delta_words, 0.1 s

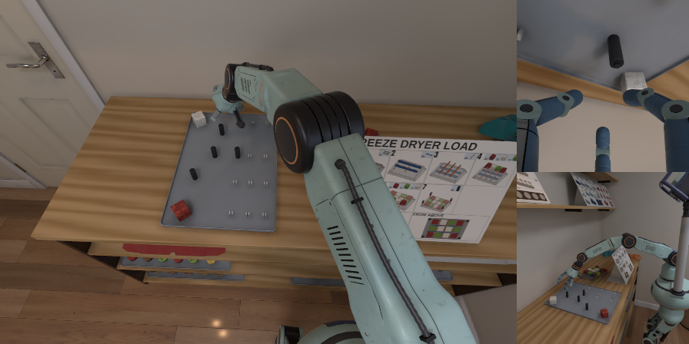R -130 593 670, -34 80 48, -94 -33 -11, 54, tips 0 -35 146, 30 17 146, -30 18 147. Base. Camera 698, 0 83 56, 100 0 0

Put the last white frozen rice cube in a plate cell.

R left 50 down 1 away 18 tipaway 7 cw 1 tipleft 2 open 1i500500500m499500500 B500500500
